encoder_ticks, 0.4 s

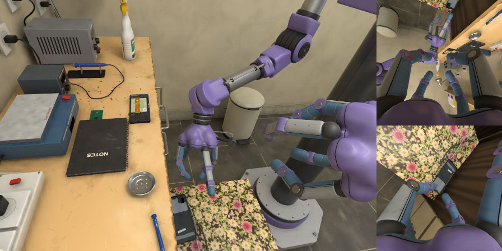R joints 10 -4 70 44 -74 32, 612 -113 634, 32 41 -85, 92 -37 17, 27, tips 0 -23 179, 146 0 158, 0 23 179, -146 0 157. L joints 24 5 95 110 -139 -59, 588 93 977, 0 -74 -67, 71 48 -52, 58, tips 0 39 179, 39 0 179, 0 -39 179, -38 0 179. Camera 903 209 1264, -44 -58 -68, -84 54 8
2167,2005,2850,2547,1207,2418,27,0,-23,179,146,0,158,0,23,179,-146,0,157,2326,2105,3124,3300,463,1378,58,0,39,179,39,0,179,0,-39,179,-38,0,179

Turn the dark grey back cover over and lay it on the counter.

2178,1973,2727,2312,1503,2290,27,0,-23,179,146,0,158,0,24,179,-146,0,157,2326,2105,3124,3301,462,1378,58,0,38,179,39,0,179,0,-38,179,-38,0,179
